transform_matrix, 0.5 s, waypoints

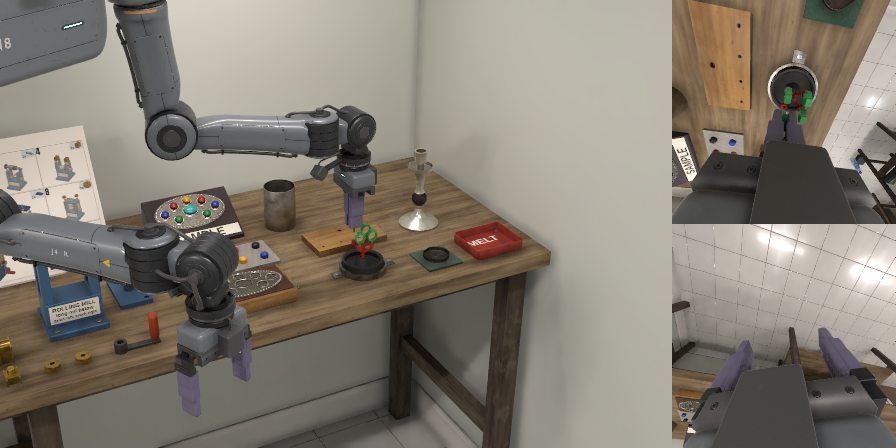R 506 -82 166, 0 0 -100, 0 -100 0, 94. L 283 554 113, 0 0 -100, 89 -45 0, 8. Base. Camera 1329 -864 1009, -54 70 -46, 79 61 -1
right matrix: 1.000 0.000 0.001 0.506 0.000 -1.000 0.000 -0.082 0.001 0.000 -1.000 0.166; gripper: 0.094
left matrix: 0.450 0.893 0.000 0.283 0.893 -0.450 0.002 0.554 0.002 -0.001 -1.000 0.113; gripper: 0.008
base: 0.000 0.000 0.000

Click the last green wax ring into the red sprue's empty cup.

right matrix: 1.000 0.000 0.001 0.506 0.000 -1.000 0.000 -0.082 0.001 0.000 -1.000 0.165
left matrix: 0.448 0.894 0.001 0.283 0.894 -0.448 0.002 0.554 0.002 0.000 -1.000 0.107; gripper: 0.000
